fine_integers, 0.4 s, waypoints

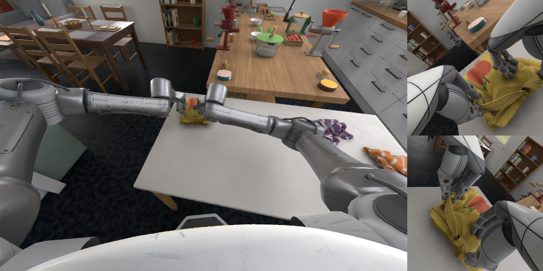R 666 -49 882, 0 0 -100, 97 26 0, 37, tips 14 25 134, 25 78 136, 6 79 136, -11 79 131. L 698 64 893, 0 0 -100, -94 34 0, 0, tips 17 -43 135, 28 -57 136, 6 -47 133, -11 -51 132. Base. Camera 131 -6 1411, 60 -5 -80, -9 -100 0
66603,-4925,88186,19075,24938,39,3716,1434,2503,13445,2478,7823,13559,637,7854,13551,-1121,7913,13132,69779,6414,89300,17982,-25751,71,0,1730,-4330,13460,2768,-5675,13648,589,-4741,13316,-1143,-5129,13167,0,0,0

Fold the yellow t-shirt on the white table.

66601,-4927,88184,19076,24938,37,2136,1579,3283,13449,2479,6812,13562,636,6932,13556,-1119,7077,13134,69773,6417,89299,17977,-25755,68,17,1999,-6471,12616,2199,-4110,13000,573,-4573,13237,-1143,-5122,13167,7,13,-3
